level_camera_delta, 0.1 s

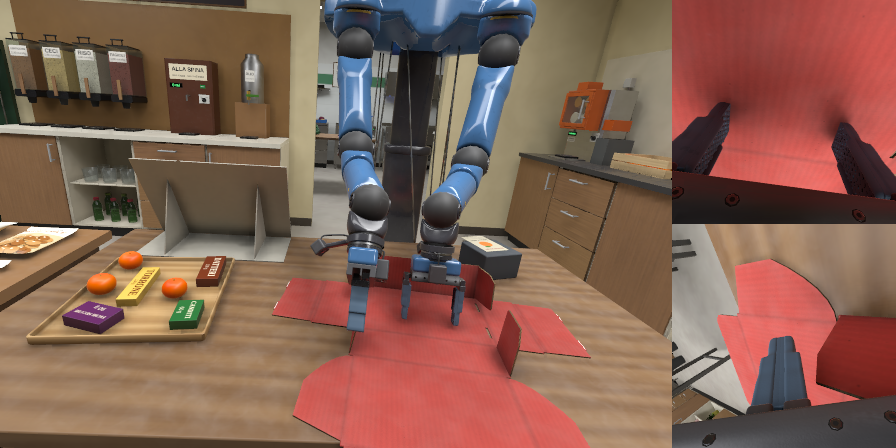R 54 345 501, -9 79 -61, 11 62 78, 0. L 222 404 632, -3 97 -24, 99 0 -14, 94. Base. Camera 424, 2 32 95, 100 -6 0

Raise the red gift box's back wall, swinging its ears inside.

R500501500500500500501 L499504499500500500500 B500500500
